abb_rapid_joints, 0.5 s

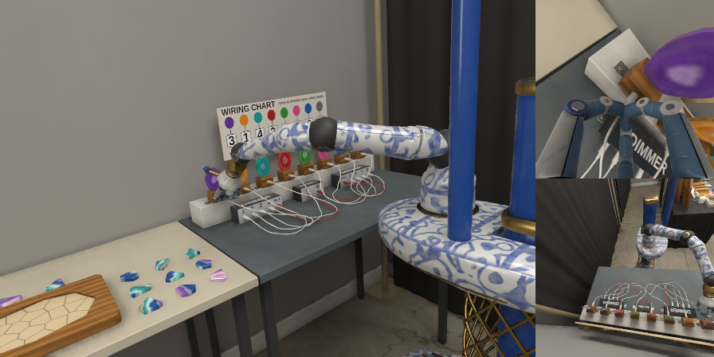R joints -58 74 -57 55 48 33 87, 730 379 929, 67 7 -74, 28 -94 17, 0, tips 0 -8 133, 5 4 131, -8 7 134. Torso joints 543. Base. Camera -492 943 1347, 81 -52 -26, -56 -82 -11
MoveAbsJ [-58.2,73.6,-57.4,54.9,48.3,33.2,87.5], vmax, fine, tool0;
g_MoveTo 0.3;
Set_thumb [0.0,-8.1,133.4];
Set_index [4.7,3.7,130.5];
Set_middle [-7.6,6.9,134.2];
Set_torso [543.4];
Set_base [0.0,0.0,0.0];

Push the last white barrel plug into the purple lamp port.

MoveAbsJ [-66.2,65.0,-57.2,70.1,49.4,30.2,79.5], vmax, fine, tool0;
g_MoveTo 67.7;
Set_thumb [0.0,-41.4,143.2];
Set_index [36.2,21.1,143.2];
Set_middle [-36.6,21.1,143.6];
Set_base [0.2,0.0,0.0];
